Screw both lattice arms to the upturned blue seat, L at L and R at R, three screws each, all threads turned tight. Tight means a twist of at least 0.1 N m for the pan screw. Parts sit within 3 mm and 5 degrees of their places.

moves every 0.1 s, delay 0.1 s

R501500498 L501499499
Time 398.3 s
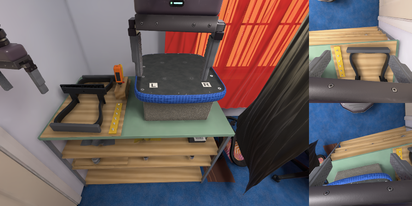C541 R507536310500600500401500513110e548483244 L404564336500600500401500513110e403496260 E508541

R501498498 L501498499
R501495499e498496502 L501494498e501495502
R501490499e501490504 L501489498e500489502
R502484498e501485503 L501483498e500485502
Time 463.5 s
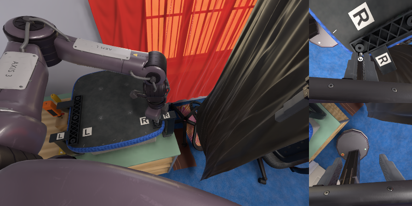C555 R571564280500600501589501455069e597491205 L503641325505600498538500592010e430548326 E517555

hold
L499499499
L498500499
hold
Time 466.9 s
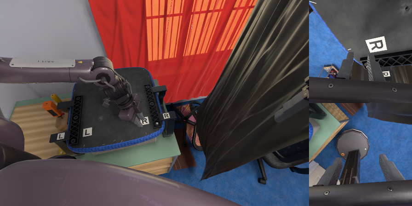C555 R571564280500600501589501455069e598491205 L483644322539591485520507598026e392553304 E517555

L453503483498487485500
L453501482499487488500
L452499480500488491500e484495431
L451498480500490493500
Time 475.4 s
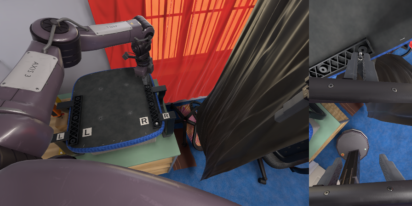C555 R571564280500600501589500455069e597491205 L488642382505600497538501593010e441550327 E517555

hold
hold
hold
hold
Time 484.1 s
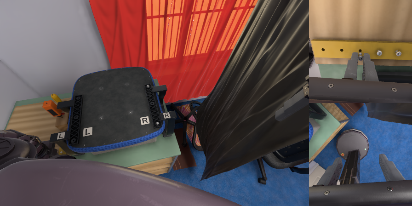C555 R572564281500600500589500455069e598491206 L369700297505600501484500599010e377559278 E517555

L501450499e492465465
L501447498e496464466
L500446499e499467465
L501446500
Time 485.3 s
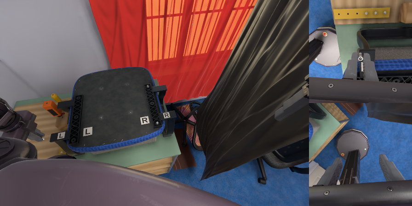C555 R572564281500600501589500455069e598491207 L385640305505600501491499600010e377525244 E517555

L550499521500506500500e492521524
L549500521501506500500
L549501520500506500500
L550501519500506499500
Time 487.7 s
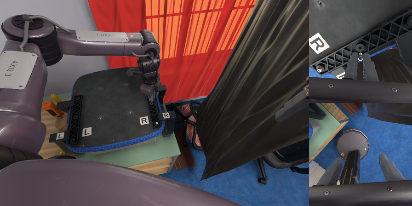C555 R571564280500600501589501455069e597491205 L496641354505600498539500592010e429547326 E517555

L498500499
hold
hold
L499500499
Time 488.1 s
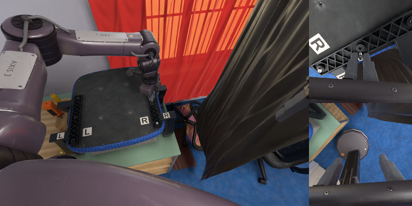C555 R571563280500600501589500455069e597491205 L496641354505600498539500592010e430547326 E517555

L498500499
hold
hold
hold
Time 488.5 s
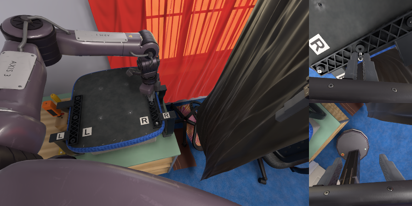C555 R571563280500600501589500455069e597491205 L496641354505600498539500592010e429547326 E517555

L500506499
L500513498
L500513498
L499509499
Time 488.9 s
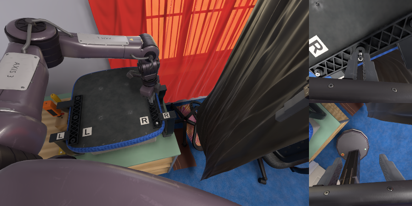C555 R571563280500600501589500455069e597491205 L496645354505600498539500592010e430549326 E517555

L499507499
L499507499
L499507499
L500506499
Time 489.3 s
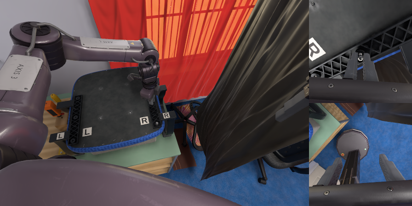C555 R571563280500600501589500455069e597491205 L496648354505600498539500592010e430551326 E517555

L500503499
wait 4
L500498499
hold
hold
L500498499500500500516
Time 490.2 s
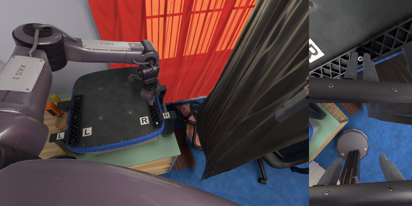C555 R571563280500600501589500455069e597491205 L496650354505600498539500592010e431552326 E517555

hold
hold
hold
hold
hold
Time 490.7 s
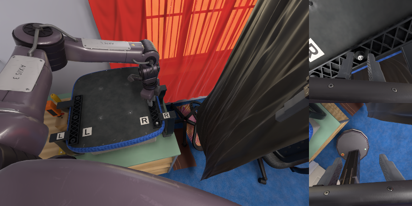C555 R571563280500600501589500455069e597491205 L496649354505600498539500592026e431552326 E517555

L497493498
L493481496501499500500
L481477492501497500500
L463485486500496500500
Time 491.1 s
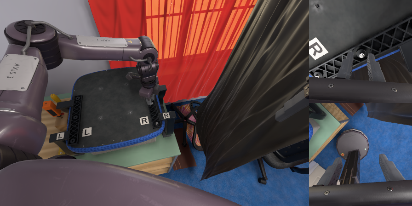C555 R571564280500600500589500455069e597491205 L495646353505600499538500592026e429550325 E517555

L451494482500495499500e455495482
L448498481500494499500
L448499481499493500500
L449500481499493501500
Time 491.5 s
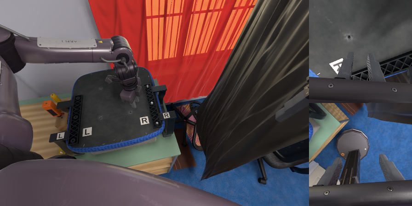C555 R571563280500600501589501455069e597491205 L474642346506600499530499596026e410548318 E517555

L450500481500494501500
L450499480500494500500
L450499480500494500500
L449499480500494500500
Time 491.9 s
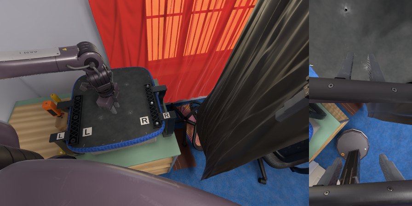C555 R571563280500600500589500455069e597491205 L451642338506600500520499598026e391549302 E517555

L449499481500494500500
L450499481500494500500
L450499481500494501500
L450499481500494501500
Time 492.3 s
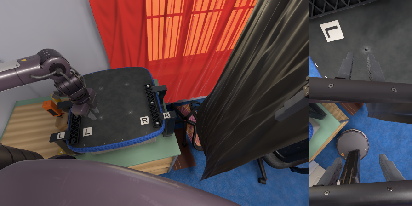C555 R571563281500600501589500455069e597491205 L432642331506600500512499599026e378552281 E517555

L451500481500494500500
L451500480499494500500
Re500499502 L450499480500493501500e496492462
L450499481500493501500e499483466
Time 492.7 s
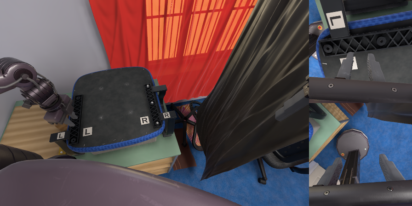C555 R571563281500600501589500455069e597491206 L407642322506600500501500600026e373554260 E517555

L450500480500494500500e501481471
L450501481500494500500e502479477
L451506482500494501500
L453514483500494501500
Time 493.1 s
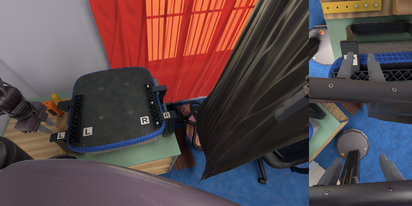C555 R572564281500600501589500455069e598491206 L384643314506600501491500600026e373546247 E517555

L460526484500495500500
L469537487500496500500
L480545492e498509516
L490550495501499501500
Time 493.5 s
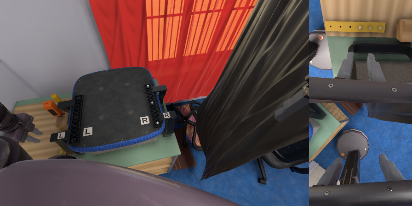C555 R572564281500600501589500455069e598491206 L369654309506600501485500599026e373544246 E517555

L497552497501499501500
L500551499
L500551499e505511549
L500550499e509514554
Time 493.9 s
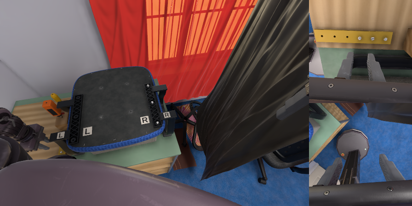C555 R572563281500600501589500455069e597491206 L366679308505600501484500599026e373549259 E517555

L501544499
L502534499
L502520498
L502508498
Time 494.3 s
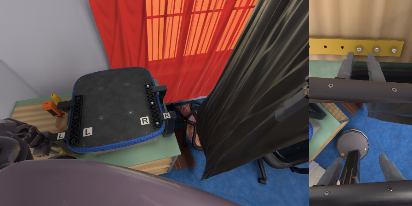C555 R572564281500600500589500455069e598491205 L366698307505600501484500599026e377557279 E517555

hold
L500498499500500500500
hold
hold
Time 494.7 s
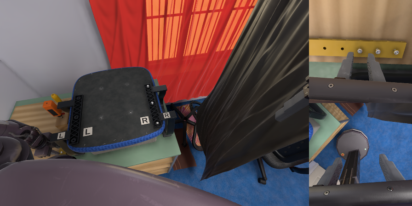C555 R572564281500600501589500455069e598491206 L366699308505600501484500599026e378559281 E517555

hold
L501499499
hold
L501499499
hold
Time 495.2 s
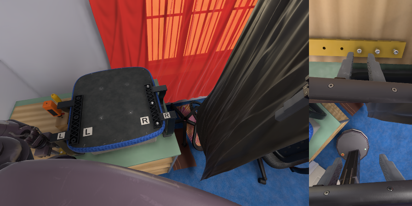C555 R572564281500600501589500455069e598491206 L366699307505600501484500599026e378559281 E517555

L501499499
hold
L501500499
L501508498
L501516497
